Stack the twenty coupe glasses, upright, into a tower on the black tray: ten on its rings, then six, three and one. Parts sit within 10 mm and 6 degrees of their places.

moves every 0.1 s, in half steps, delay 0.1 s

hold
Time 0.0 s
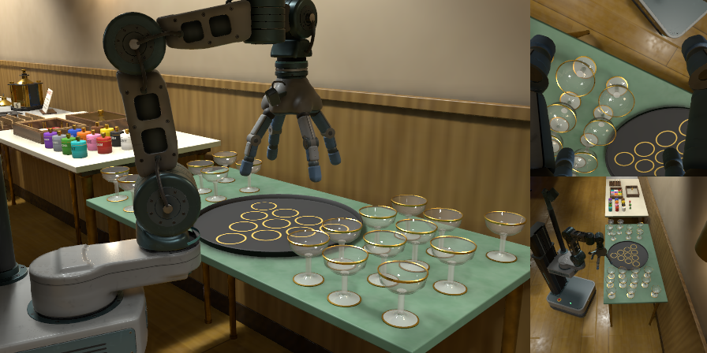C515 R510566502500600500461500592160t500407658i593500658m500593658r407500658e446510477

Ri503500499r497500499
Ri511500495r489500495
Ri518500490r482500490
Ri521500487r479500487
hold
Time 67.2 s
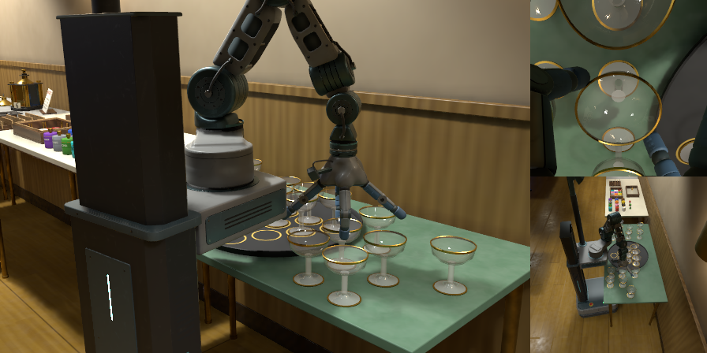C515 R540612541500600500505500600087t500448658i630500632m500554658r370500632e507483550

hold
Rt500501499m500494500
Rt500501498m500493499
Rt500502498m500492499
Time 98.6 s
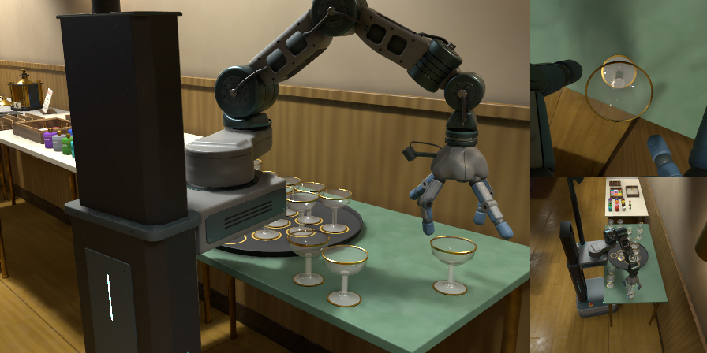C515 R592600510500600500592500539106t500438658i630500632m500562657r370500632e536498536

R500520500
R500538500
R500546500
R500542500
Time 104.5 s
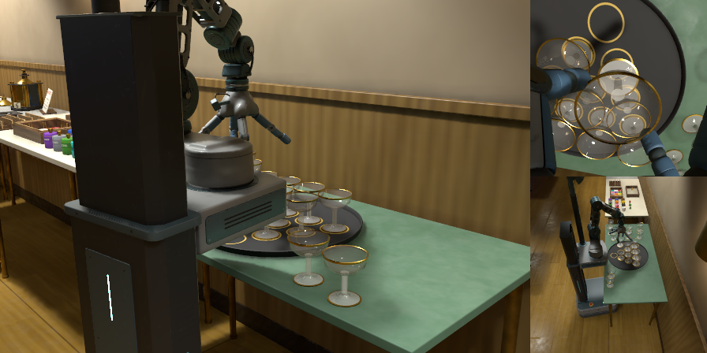C515 R480583605500600500477500597081t500449657i630500632m500549658r370500632e451473557

R500500500
R499508502500498500500
R500520504500496500500e504510515
R502532505500496500500
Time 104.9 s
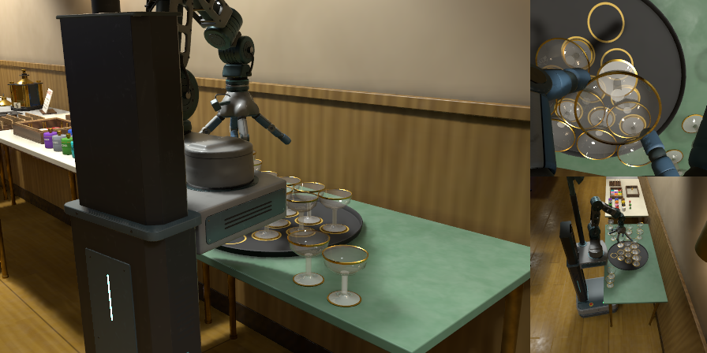C515 R480584605500600500476500597081t500449657i630500632m500549658r370500632e451474558

R500542500
R502558501
R500584500
R500588500
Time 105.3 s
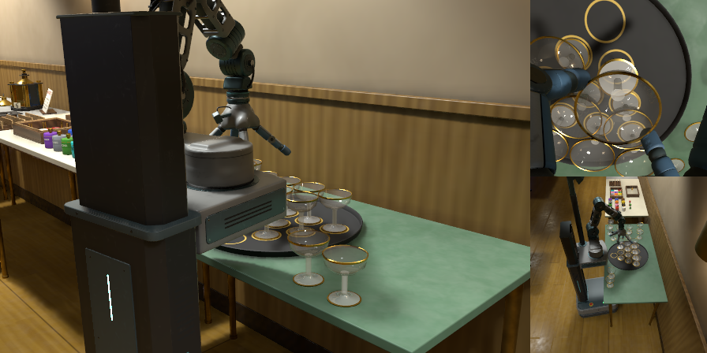C515 R481595606500600500475500597081t500449657i630500632m500549658r370500632e456478567

R501570498
R501544498
R498526499
R500516500
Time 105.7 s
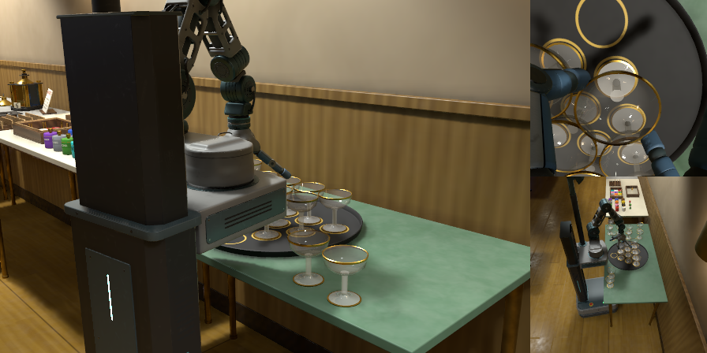C515 R481609606500600500475500597081t500449657i630500632m500549658r370500632e461482574

R500510500
R501504498
R500502500
hold
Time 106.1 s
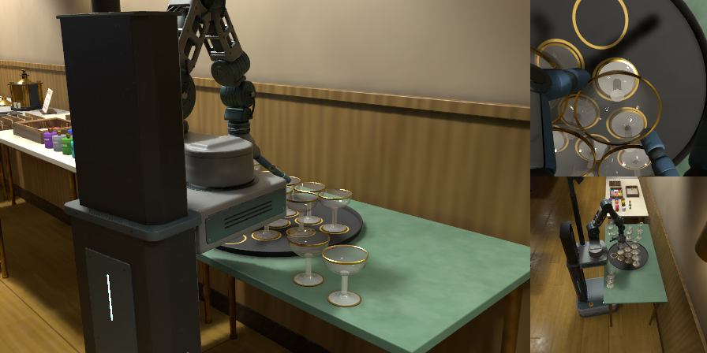C515 R481611606500600500475500597081t500449657i630500632m500549658r370500632e462483575

hold
Rt500497500m500507500
Rt500495500
Rt500494500m500508500
hold
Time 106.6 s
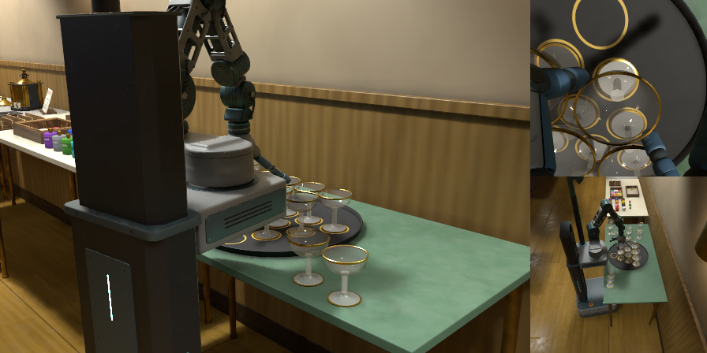C515 R480611606500600500475500597090t500445657i630500632m500554658r370500632e462483576

Rt500500501m500501500
hold
hold
Rt500501500
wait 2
R500490500
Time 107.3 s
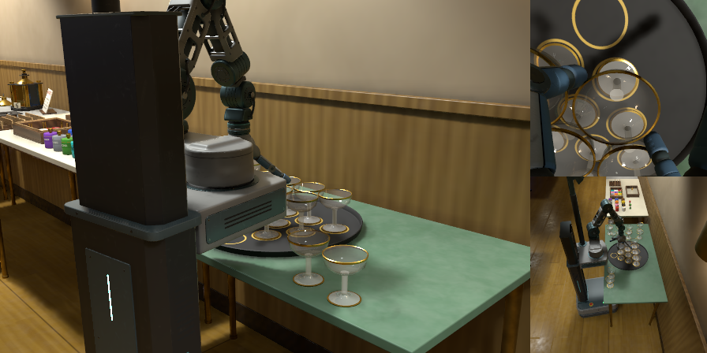C515 R480611606500600500475500597093t500444657i630500632m500556658r370500632e462483576

R500476500
R500456500
R500444500
R501452498
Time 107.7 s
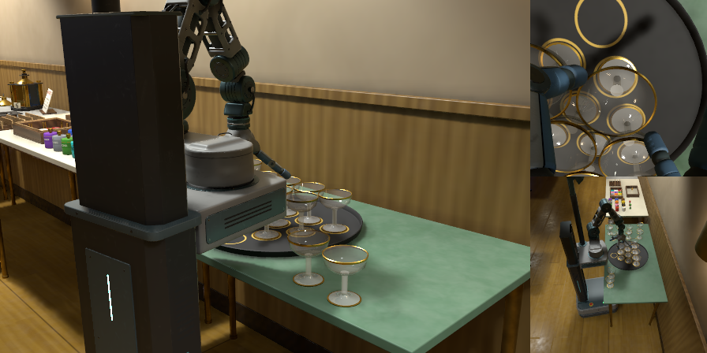C515 R480604606500600500475500597093t500444657i630500632m500556658r370500632e458479570

R501468498
R502484501
hold
R500500500
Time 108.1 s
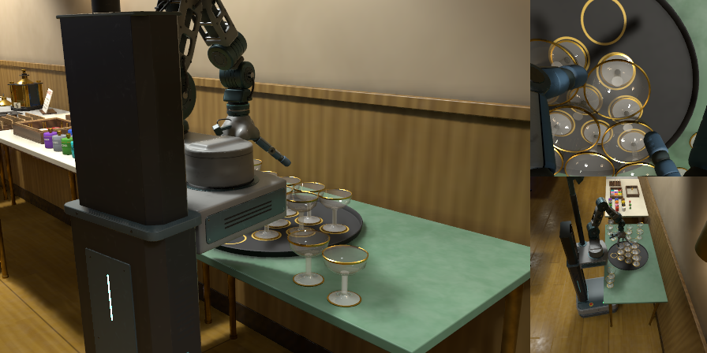C515 R481598606500600500475500597093t500444657i630500632m500556658r370500632e457477567

hold
B500500501
B498500508
B494500521
R498500499 B489500538
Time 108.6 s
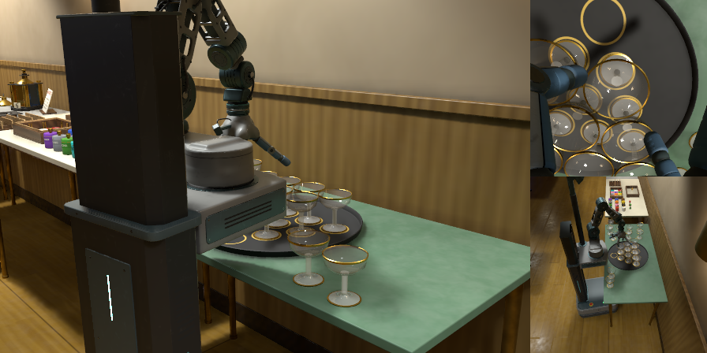C515 R479599606500600500473500596093t500444657i630500632m500556658r370500632e454477566

B486499552
B483499562
R498500499 B481499567
B480499570
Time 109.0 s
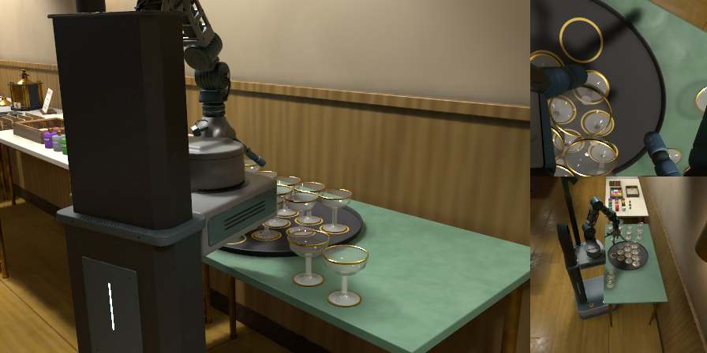C515 R459599601500600500458500591093t500444657i630500632m500556658r370500632e440477557

R498498499500498500500 B480499571
B481499567
R502500501 B483499560
B486499550
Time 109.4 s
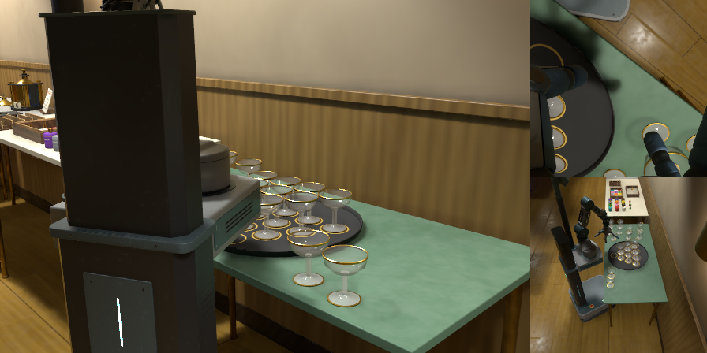C515 R434598590500600500439500580093t500444657i630500632m500556658r370500632e426477544

B489499536
B493500521
R504500502500502500500
hold
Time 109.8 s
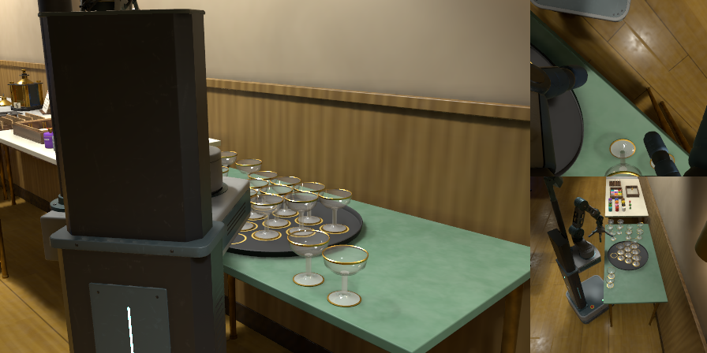C515 R424599583500600500432500573093t500444657i630500632m500556658r370500632e421477538

hold
hold
hold
hold
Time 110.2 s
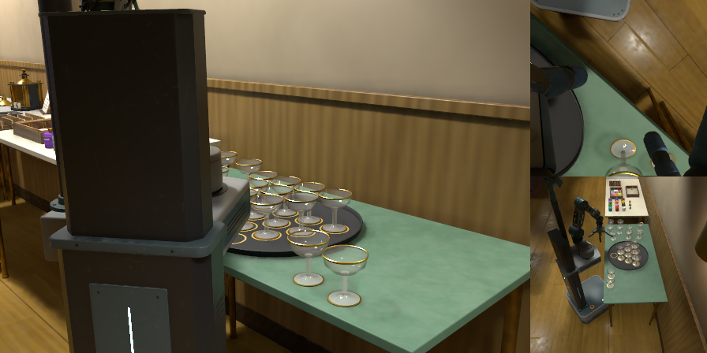C515 R425599584500600500433500574093t500444657i630500632m500556658r370500632e421477538

R514498502t500494500i494500506m500505499r506500506
R532498503
R559496505500502500500m500505500
R582492507500504500500
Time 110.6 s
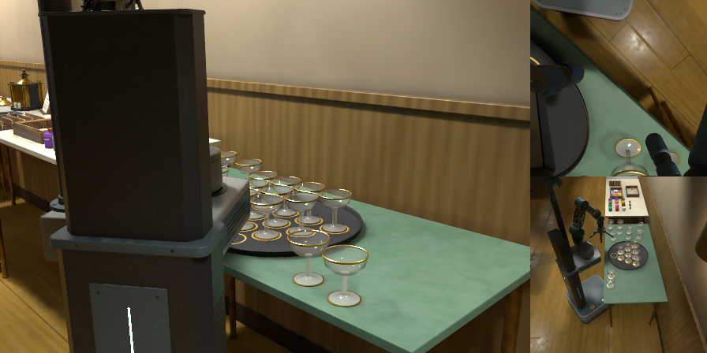C515 R431598584500600500433500574102t500439657i625500637m500560657r375500637e424477539

R601490504500508500500m500501500
R610492501500512500500
R613492496500514500500
R614492492500516500500
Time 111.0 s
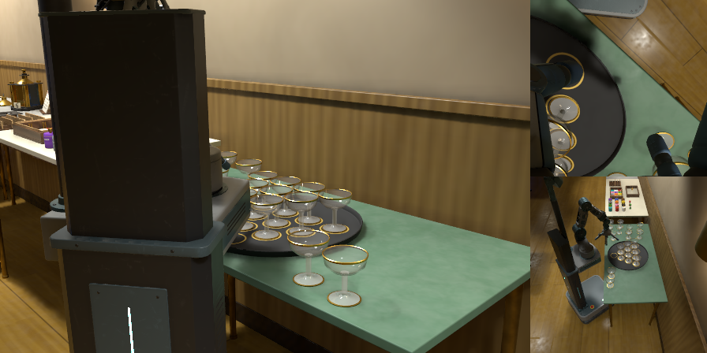C515 R453596585500600500439499579104t500439657i624500638m500561657r376500638e433476542

R613494485498520499500
R611494480498520499500
R609494473501520498500e547506507
R608496466501520498500e547508503
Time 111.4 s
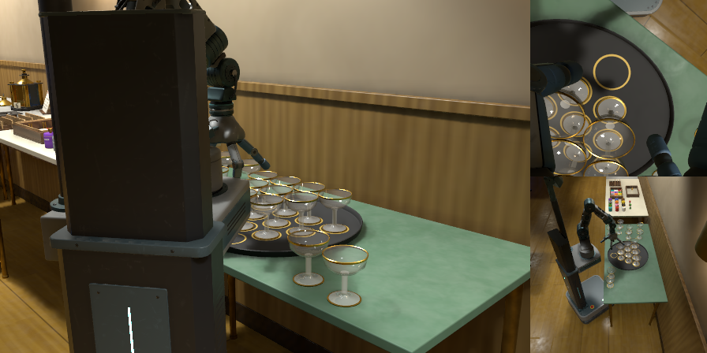C515 R477595581499600500451500587104t500439657i624500638m500561657r376500638e443477545

R603498457500522500500
R601498452498522499500
R597500441498522499500
R591500434501522498500
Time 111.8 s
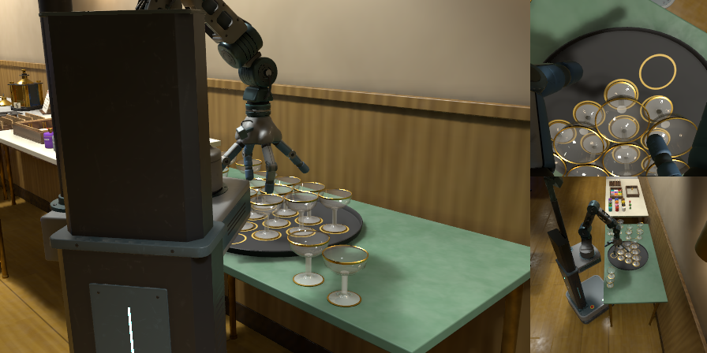C515 R498595570499600500465500594104t500438657i624500638m500561657r376500638e455478546

R585504428501522498500
R579504421498522499500
R572506413498520499500
R567506409501520498500
